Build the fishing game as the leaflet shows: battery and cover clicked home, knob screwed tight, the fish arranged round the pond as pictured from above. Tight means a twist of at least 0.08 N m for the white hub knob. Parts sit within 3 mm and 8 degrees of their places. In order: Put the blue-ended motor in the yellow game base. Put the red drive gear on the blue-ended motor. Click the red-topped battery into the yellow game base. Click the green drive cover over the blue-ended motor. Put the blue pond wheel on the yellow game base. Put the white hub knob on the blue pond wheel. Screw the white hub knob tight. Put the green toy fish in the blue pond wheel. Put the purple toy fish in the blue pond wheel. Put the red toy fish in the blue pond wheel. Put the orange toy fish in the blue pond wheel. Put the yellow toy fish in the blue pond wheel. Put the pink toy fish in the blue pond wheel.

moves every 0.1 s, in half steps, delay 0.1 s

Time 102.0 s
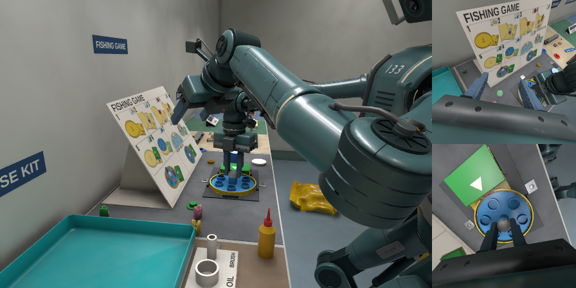C517 R509586439500600500590500455026e562532492 L480537406456568559580500560066e533527310

R500500500500482500500
R501500498500462500500
R501500498500440500500
R500500500500418500500
R500500500500400500500
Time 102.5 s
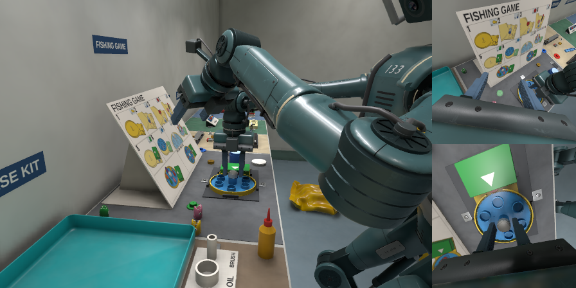C517 R509586439500600500599500487035e562531492 L480537406456568559580500560066e533527310

R500500500499392502500
R500500500499392502500
R500500500499390502500
R500500500500388500500
R500500500500388500500
